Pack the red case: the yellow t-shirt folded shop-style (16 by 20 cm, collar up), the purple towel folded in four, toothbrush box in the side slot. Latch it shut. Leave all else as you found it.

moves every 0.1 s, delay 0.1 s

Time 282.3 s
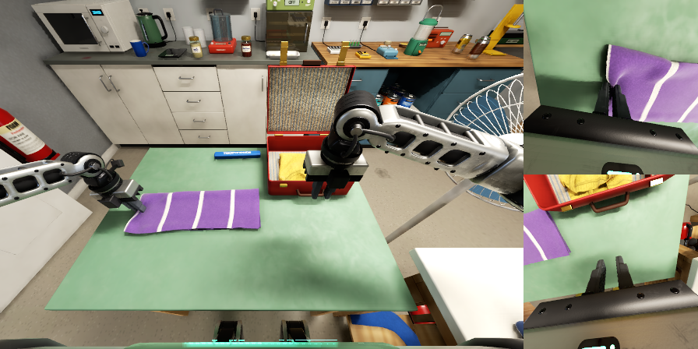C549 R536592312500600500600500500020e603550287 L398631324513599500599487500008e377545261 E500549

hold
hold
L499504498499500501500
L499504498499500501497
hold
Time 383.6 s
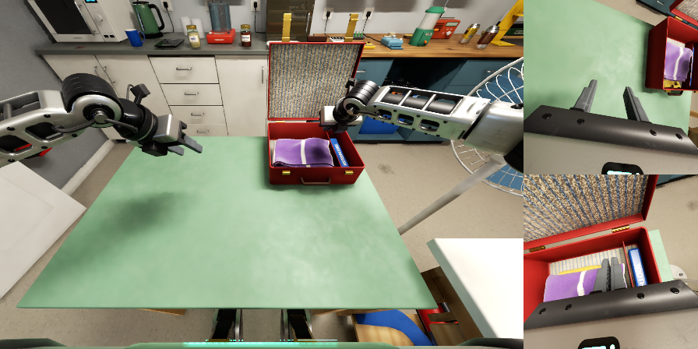C549 R557589384500576565600500501004e601537291 L452579339531584545595473486048e380541269 E500549

R492483491510500500500e510496492
R493486491509500500500e509495493
R494489493507500500500e507499495 Le499499499
R496493495505500501500e505501496
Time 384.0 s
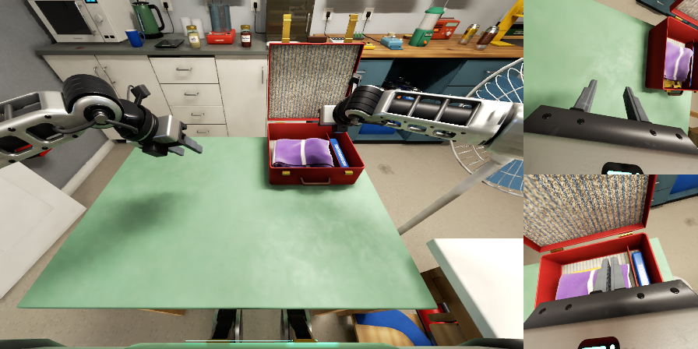C549 R554583380500566575600500501004e605535288 L452579339531584545595473486048e380540269 E500549

R497496497e502501498
Re501500499
hold
hold
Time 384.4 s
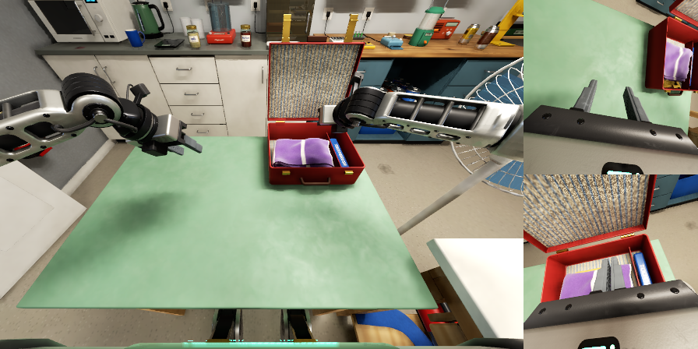C549 R553581380499564577600500501004e605535288 L452579339530584545595473486048e380540269 E500549

R498493501502500499540
R496486501504500499540
R493478501505500500540
R492472503507500500540
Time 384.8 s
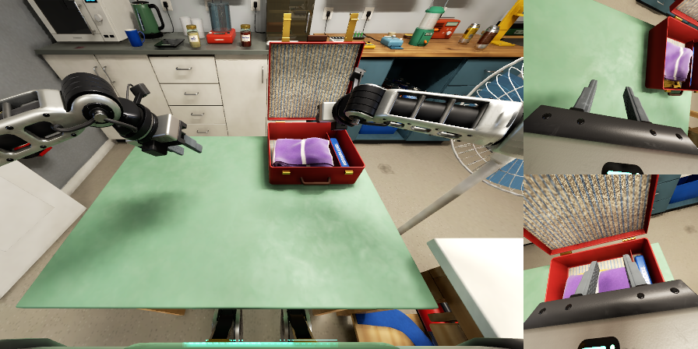C549 R552576380500560580600500501046e605534288 L452579339530584545595473486048e380540269 E500549

R491467504509500500540
R491465504509500500518
R491463505509501500500
R491464507509500500500e495490505
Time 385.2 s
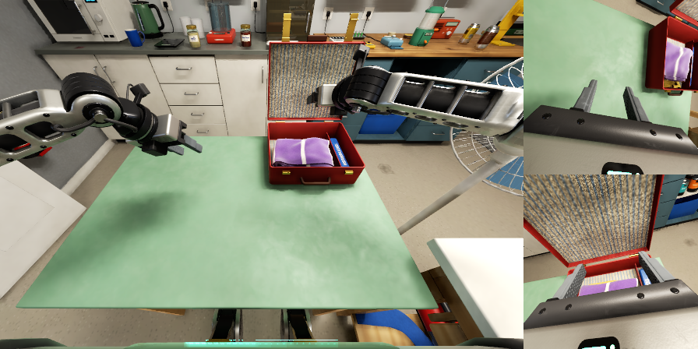C549 R548560382500549587600500500095e604531289 L452579339530584545595473486048e380540269 E500549

R492465510508500500500e495487504
R493466512506500500500
R493467515506500500500
R493466517506500500500
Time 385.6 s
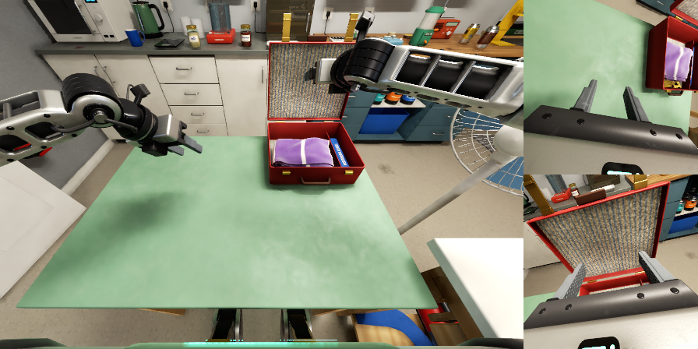C549 R544545387500539592600500500095e601527292 L452579339530584545595473486048e380540269 E500549

R494469518506500500500
R496473517505500500500
R497480514504500500500
R498485510503500500500
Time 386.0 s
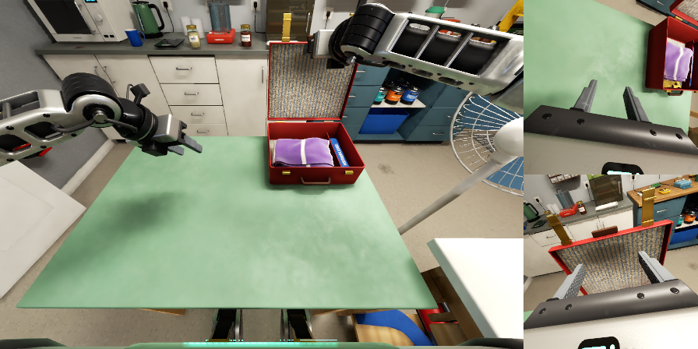C549 R542533395500533595600500500095e596524295 L452579339530584545595473486048e380540269 E500549

R499492506502500500500
hold
hold
hold
R500500500500499498492
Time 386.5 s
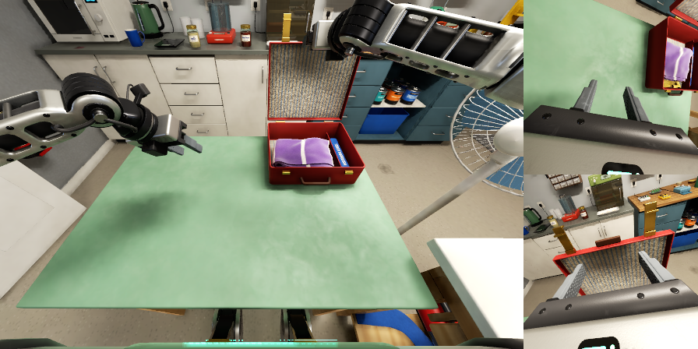C549 R542531396500531595600500500095e595523295 L452579339530584545595473486048e380540269 E500549

R500500500499498495500
R500498500499496492492
R500498500498495490500e501490498
R501498500498494488492
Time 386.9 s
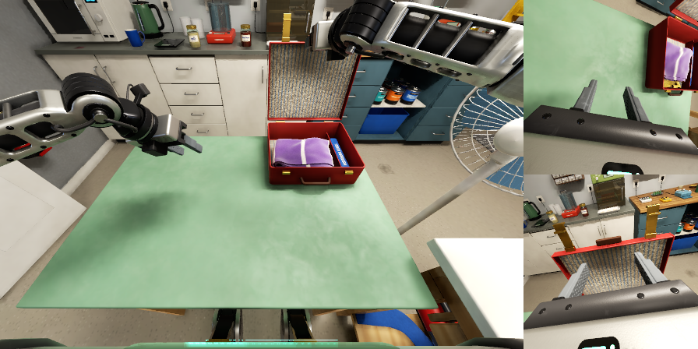C549 R542531396499532595599491505082e595521295 L452579339530584545595473486048e380540269 E500549

R500498501498493487500
R500498501498493486492
R500497501498494486500
R499498502498494487492
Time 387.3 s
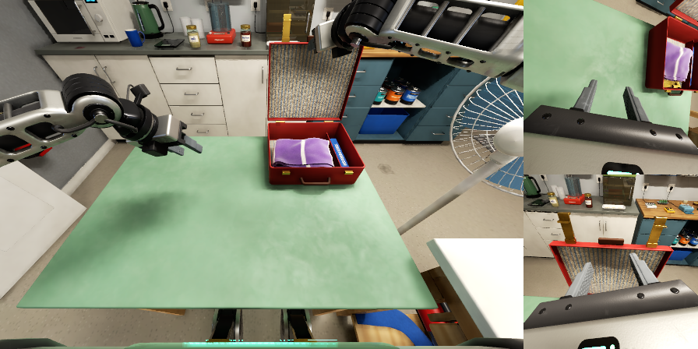C549 R542530396496535593594471515066e595517294 L452579339530584545595473486048e380540269 E500549

R499498502498493487500
R500499502498493486492
R500499502498493486500
R500499503497493487492
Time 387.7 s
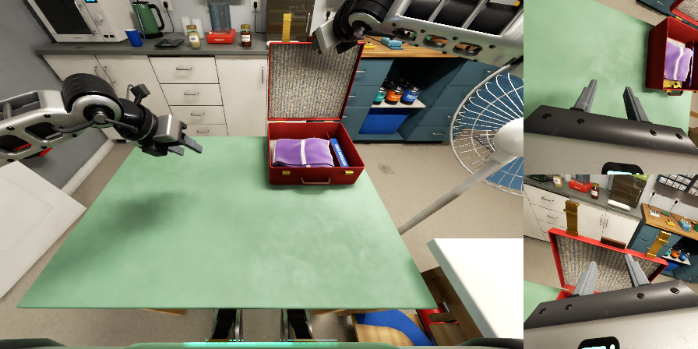C549 R542529397495539592584452525050e594514294 L452579339530584545595473486048e380540269 E500549

R500500503497494487500
R500499503498494486495
R500500503498493486500e495490500
R500500503498493487500
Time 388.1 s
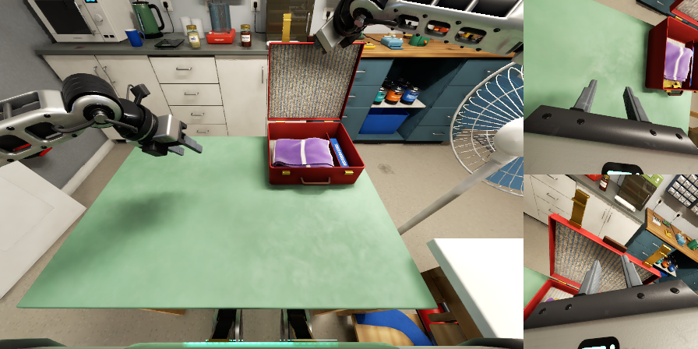C549 R542529399494543590572439534037e592512295 L452579339530584545595473486048e380540269 E500549

R500500503498493487500
R500501504498494486500
R500501504498494486500
R500500505498493487500
